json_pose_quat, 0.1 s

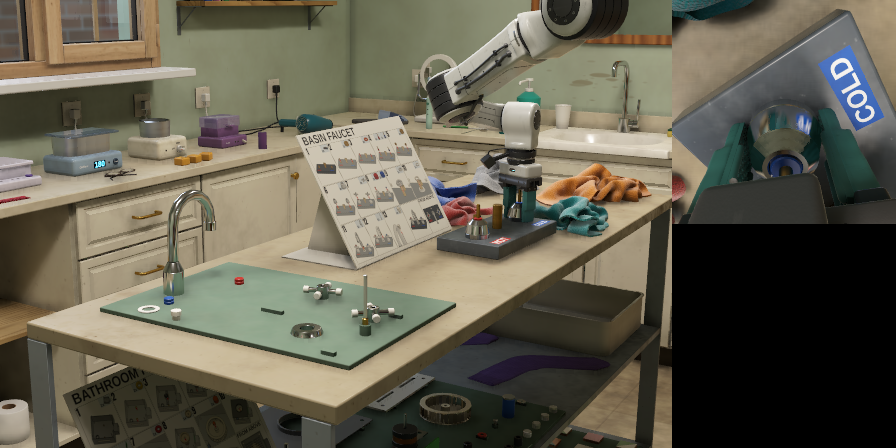R 471 -517 47, 0 0 -100, -74 67 0, 51. Base. Camera 272 1689 529, 27 -94 -23, -96 -28 0
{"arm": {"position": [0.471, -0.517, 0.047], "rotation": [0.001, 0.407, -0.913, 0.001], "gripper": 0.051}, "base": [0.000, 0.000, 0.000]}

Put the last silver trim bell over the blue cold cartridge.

{"arm": {"position": [0.471, -0.516, 0.047], "gripper": 0.063}}
